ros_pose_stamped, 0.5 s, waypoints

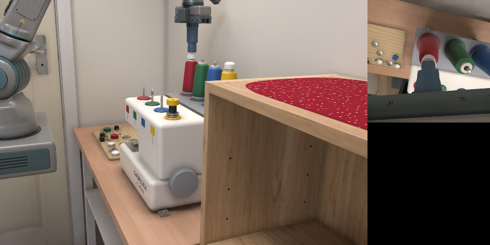R 580 -80 1068, 0 0 -100, 30 -95 0, 0. Camera 114 -1116 1160, 38 88 -27, 92 -39 2
pose: {position: {x: 0.5798, y: -0.0802, z: 1.0678}, orientation: {x: 0.988, y: 0.151, z: 0.002, w: 0.001}}
gripper: {position: 0.0000}

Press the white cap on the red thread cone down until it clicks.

pose: {position: {x: 0.5797, y: -0.0802, z: 1.0479}, orientation: {x: 0.988, y: 0.151, z: 0.001, w: 0.001}}
